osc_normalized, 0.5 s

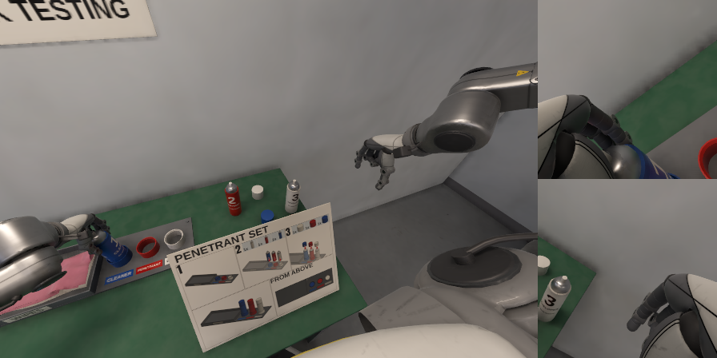R 394 -429 322, 0 0 -100, 99 -12 0, 48, tips 11 7 134, 16 95 136, 7 47 80, -11 43 71. L 598 335 129, 0 0 -100, -100 1 0, 45, tips 13 -17 134, 25 -79 136, 7 -78 136, -11 -72 131. Base. Head -22 44. Camera 130 -31 685, 67 -27 -70, -37 -93 0

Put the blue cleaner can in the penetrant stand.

[0.000, 0.000, 0.000, 0.000, 0.000, 0.000, 0.08, 0.000, 0.000, 0.000, 0.000, 0.000, 0.000, 0.000, 0.000, 0.000, 0.000, 0.000, 0.000, 0.002, -0.001, 0.003, 0.000, 0.000, 0.000, -0.17, -0.009, 0.055, 0.003, -0.004, -0.078, -0.005, 0.000, -0.076, -0.005, 0.000, -0.087, 0.000, 0.000, 0.000, 0.000, 0.000, 0.000]
